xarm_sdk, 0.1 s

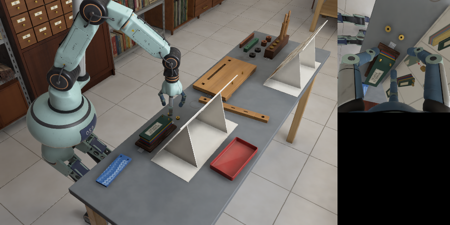R 437 103 100, 0 0 -100, 96 -27 0, 70, tips 0 -44 147, 37 21 147, -37 21 147. Base. Camera 813 -952 1004, -27 72 -64, 94 34 -1
arm.set_servo_cartesian([437.2, 102.9, 99.8, 179.9, 0.0, 74.4])
arm.set_gripper_position(418)
arm.move_thumb(0.0, -44.4, 147.0)
arm.move_index(36.7, 20.9, 147.0)
arm.move_middle(-36.7, 21.0, 147.1)
base.move(0.0, 0.0, 0.0)

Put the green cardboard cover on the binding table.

arm.set_servo_cartesian([431.0, 88.3, 99.8, 179.9, 0.0, 51.4])
arm.set_gripper_position(494)
arm.move_thumb(0.0, -49.5, 146.8)
arm.move_index(43.0, 24.4, 146.7)
arm.move_middle(-41.7, 23.8, 146.8)
base.move(-0.2, -0.1, 0.0)
